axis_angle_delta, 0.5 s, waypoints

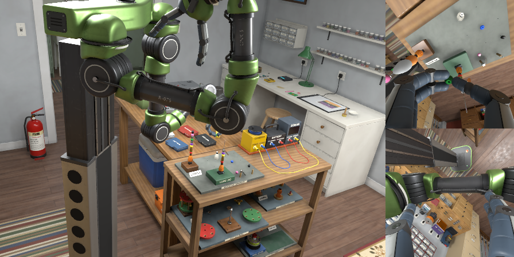R 307 -206 1678, -37 -2 -93, 93 -1 -37, 126, tips 0 -75 145, 12 74 147, -12 74 147. L 324 489 1082, 2 -15 -99, 98 21 -1, 4, tips 0 12 129, 12 -9 130, -12 -8 131. Base. Camera 586 -1089 1884, -22 87 -44, 96 28 8

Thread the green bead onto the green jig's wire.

right position: 0.0 -0.1 0.0; thumb: 0.0 0.0 0.0
left position: 5.6 -6.6 3.0; rotation: 0.09 -0.09 -0.99 6.4; gripper: 0.0; thumb: 0.0 -0.2 -0.1; index: 0.0 0.2 -0.1; middle: 0.0 0.2 -0.1
base: 0.0 0.0 0.0
